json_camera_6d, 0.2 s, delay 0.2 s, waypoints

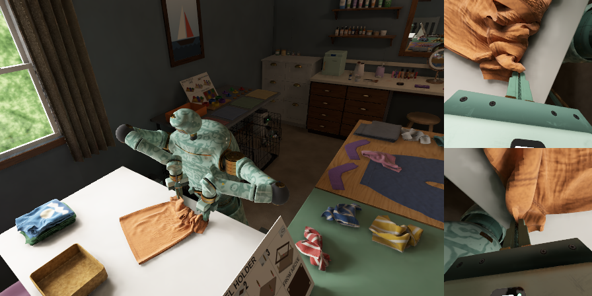R -227 259 1416, 5 87 48, -90 25 -35, 4. L -75 328 1243, -12 84 54, 58 -38 72, 2. Base. Camera 920, -6 -87 -49
{"right": {"position": [-0.227, 0.259, 1.416], "rotation": [0.429, 0.419, -0.801, -0.902, 0.247, -0.354], "gripper": 0.004}, "left": {"position": [-0.075, 0.328, 1.243], "rotation": [-0.809, -0.394, 0.436, 0.576, -0.383, 0.722], "gripper": 0.002}, "base": [0.000, 0.000, 0.000]}

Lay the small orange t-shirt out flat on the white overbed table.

{"right": {"position": [-0.237, 0.259, 1.416], "rotation": [0.429, 0.416, -0.802, -0.901, 0.254, -0.351], "gripper": 0.001}, "left": {"position": [-0.075, 0.328, 1.243], "rotation": [-0.811, -0.390, 0.436, 0.573, -0.380, 0.726], "gripper": 0.000}, "base": [0.000, 0.000, 0.000]}
